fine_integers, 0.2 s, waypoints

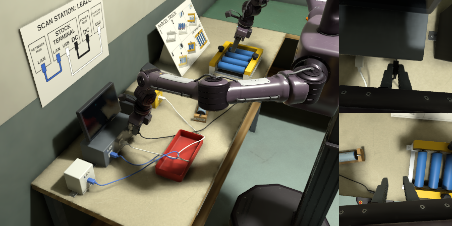R 438 -249 213, 25 4 -97, 17 -98 0, 31. L 657 323 55, 25 0 -97, 0 -100 0, 10. Base. Camera 67 1228 1015, 34 -70 -63, -90 -44 0
43795,-24915,21299,-30827,-2693,-4036,3084,65693,32258,5464,31156,28,4031,1041,0,0,0

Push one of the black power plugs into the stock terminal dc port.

43796,-24915,21302,-30826,-2691,-4031,3084,66328,32289,5500,31157,41,4092,0,1,27,2
